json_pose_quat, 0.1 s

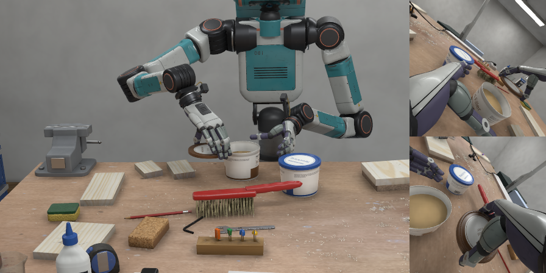R 563 -155 1017, 0 1 -100, 64 77 0, 93, tips 15 -15 121, 22 107 117, 4 109 121, -12 110 118, -28 100 99. L 432 -19 988, 49 -84 -23, -86 -50 0, 93, tips 11 30 112, 21 -128 102, 4 -126 109, -12 -125 106, -31 -119 83. Camera 2202 40 1592, -94 -12 -31, -12 99 -5
{"right": {"position": [0.563, -0.155, 1.017], "rotation": [0.001, -0.342, -0.940, -0.002], "gripper": 0.093, "thumb": [0.015, -0.015, 0.121], "index": [0.022, 0.107, 0.117], "middle": [0.004, 0.109, 0.121], "ring": [-0.012, 0.110, 0.118], "little": [-0.028, 0.100, 0.099]}, "left": {"position": [0.432, -0.019, 0.988], "rotation": [0.311, 0.679, -0.390, 0.539], "gripper": 0.093, "thumb": [0.011, 0.030, 0.112], "index": [0.021, -0.128, 0.102], "middle": [0.004, -0.126, 0.109], "ring": [-0.012, -0.125, 0.106], "little": [-0.031, -0.119, 0.083]}}

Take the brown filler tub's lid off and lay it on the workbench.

{"right": {"position": [0.580, -0.169, 0.973], "rotation": [-0.002, -0.343, -0.939, -0.002], "thumb": [0.012, 0.045, 0.116], "index": [0.019, 0.068, 0.121], "middle": [0.006, 0.085, 0.123], "ring": [-0.010, 0.091, 0.123]}, "left": {"position": [0.433, -0.019, 0.988], "rotation": [0.311, 0.678, -0.390, 0.540], "thumb": [0.015, 0.037, 0.105], "index": [0.021, -0.131, 0.098], "middle": [0.004, -0.132, 0.103], "ring": [-0.012, -0.133, 0.099], "little": [-0.032, -0.124, 0.076]}}
